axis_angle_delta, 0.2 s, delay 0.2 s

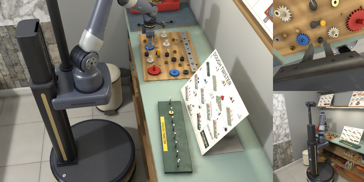R 428 262 97, 0 -1 -100, -9 -100 1, 32. Base. Camera 192 -1176 1162, 7 70 -71, 99 -12 -2

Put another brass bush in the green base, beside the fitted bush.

position: -0.6 10.0 -0.2; rotation: 0.99 0.15 0.04 0.4
base: 0.0 0.0 0.0
